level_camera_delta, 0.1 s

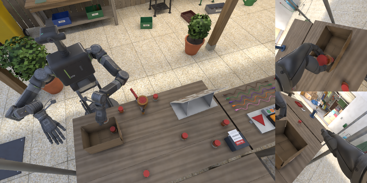R -561 918 284, 16 97 -18, 63 -24 -74, 30, tips 55 104 74, 27 145 96, 5 153 102, -17 142 101, -40 124 85. L -307 979 402, 5 97 25, 18 -25 95, 39, tips 15 -19 124, 24 -72 125, 6 -74 125, -10 -43 56, -22 -42 51. Base. Camera 1281, -4 84 54, 100 5 0

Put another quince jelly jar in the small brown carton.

R500500500500500500501t499500500i500500500m500500500r499503496l500501499 L473534466499503501485t501481496i499509498m500510497r500500500l501501501 B500500500
